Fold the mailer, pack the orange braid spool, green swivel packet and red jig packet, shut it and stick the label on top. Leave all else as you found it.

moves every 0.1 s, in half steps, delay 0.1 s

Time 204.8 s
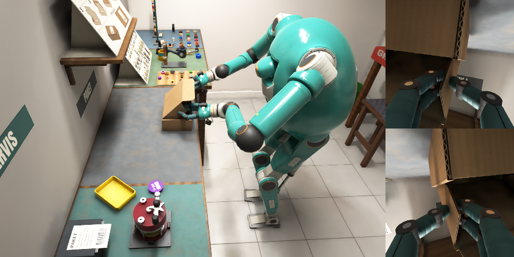C539 R486680553409523467532492406000t500493644i512508646m488506646e591669628 L488682505406521526476511403000t500506644i512491647m488493646e548648417

R501500497t500514493i500486493m500487494 Lt500481490i500521489
R499498498500500500500t500505498i500495498m500496498
Rt500499500i500501500m500501500
R499500498t500498500i500502500m500502500
Rt500497500i500504500m500503500
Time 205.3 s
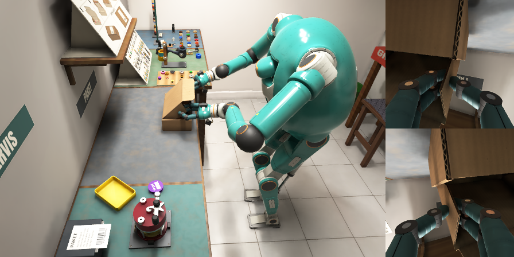C539 R486679553408523467532492406000t500491645i512508647m488507646e591670628 L488682505406521526476510404000t500506644i512491647m488493646e548648417

R504500498t500497500i500504500m500504500
R527500497500496500500t500488500i500513500m500513500
R552498494500494500500t500484500i500513500m500515500
R561494499500492500500t500484499i500511500 L500506500
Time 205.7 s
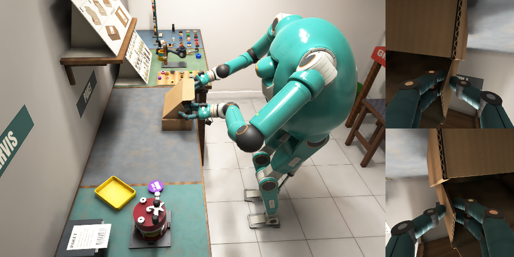C539 R488679552409523466533492406011t500484645i512513647m488512646e593669628 L488682505406521526476510404000t500506645i512492647m488492646e548648417

R555492510499490498500t500488499
R544490544499482492500t500499500
R534486575495474485500t500504501
R520478579489476476500t500506501
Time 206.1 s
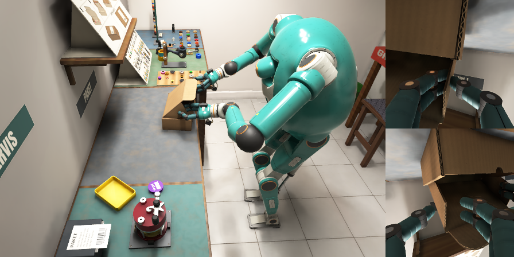C539 R500678556413525458541490409038t500468645i512524647m488524646e601663638 L489682505406521526475510404000t500506645i512493646m488492646e548648417

R507474565482488471500
R495470544477508462500
R491470528471526454500
R490468517469534450500
